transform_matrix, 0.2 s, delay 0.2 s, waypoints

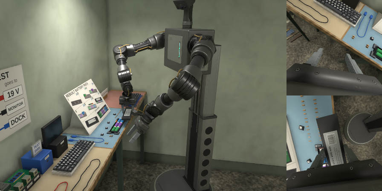R 424 -118 73, -8 -20 -98, -94 35 0, 58. L 503 270 79, 64 -6 -77, -9 -100 0, 73. Base. Camera 773 1378 703, -28 -91 -31, -96 30 0
right matrix: -0.342 -0.936 -0.077 0.424 -0.916 0.351 -0.195 -0.118 0.210 0.004 -0.978 0.073; gripper: 0.058
left matrix: 0.762 -0.090 0.641 0.503 -0.067 -0.996 -0.060 0.270 0.644 0.003 -0.765 0.079; gripper: 0.073
base: 0.000 0.000 0.000

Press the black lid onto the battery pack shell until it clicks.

right matrix: -0.452 -0.887 -0.093 0.438 -0.868 0.461 -0.184 -0.057 0.206 -0.002 -0.979 0.048; gripper: 0.050
left matrix: 0.762 -0.090 0.641 0.503 -0.067 -0.996 -0.060 0.269 0.644 0.003 -0.765 0.079
base: 0.000 0.000 -0.001
